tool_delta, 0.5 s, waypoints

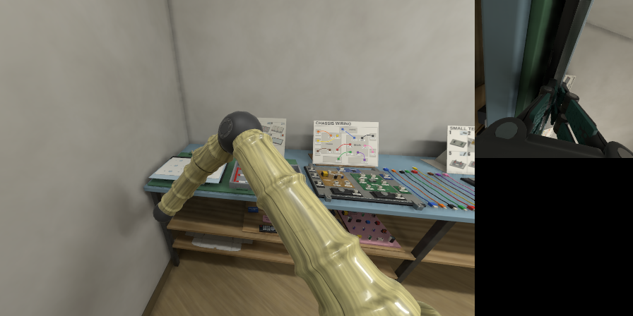R -238 496 700, 26 0 96, -1 -100 0, 2. Base. Head -8 27. Camera 544, 0 46 89, 100 0 0

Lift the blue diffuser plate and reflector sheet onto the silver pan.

R430530509500500500498 B500500500
